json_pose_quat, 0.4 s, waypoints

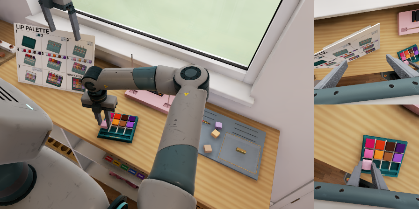R 435 168 56, 0 0 -100, 31 -95 0, 28. L 605 458 317, 0 0 -100, 0 -100 0, 128. Base. Camera 42 -243 813, 60 26 -76, 45 -89 6
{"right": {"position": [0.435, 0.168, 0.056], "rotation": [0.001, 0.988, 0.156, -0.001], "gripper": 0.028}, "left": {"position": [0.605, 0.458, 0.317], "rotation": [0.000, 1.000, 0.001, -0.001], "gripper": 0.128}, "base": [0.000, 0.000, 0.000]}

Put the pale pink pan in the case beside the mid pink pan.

{"right": {"position": [0.435, 0.168, 0.040], "gripper": 0.000}, "left": {"rotation": [-0.001, 1.000, 0.001, -0.001]}}
